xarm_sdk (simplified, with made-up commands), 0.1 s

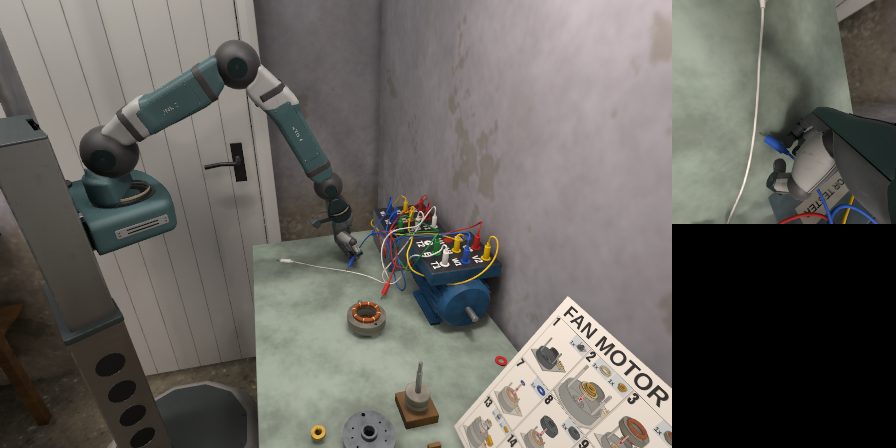R 530 -302 22, 10 -71 -70, 33 68 -65, 11, tips 17 28 106, 18 65 108, 6 44 74. Base. Camera -112 -967 657, 56 67 -49, 75 -66 -3
arm.set_servo_cartesian([530.5, -301.7, 22.2, -137.0, 17.8, 170.2])
arm.set_gripper_position(98)
arm.move_thumb(17.2, 28.4, 106.4)
arm.move_index(17.6, 65.3, 108.2)
arm.move_middle(6.3, 43.6, 74.3)
base.move(0.0, 0.0, 0.0)

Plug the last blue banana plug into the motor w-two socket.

arm.set_servo_cartesian([527.5, -300.3, 21.4, -138.1, 23.7, 163.1])
arm.set_gripper_position(99)
arm.move_thumb(17.4, 27.8, 106.1)
arm.move_index(17.1, 65.4, 107.7)
arm.move_middle(6.3, 43.7, 74.3)
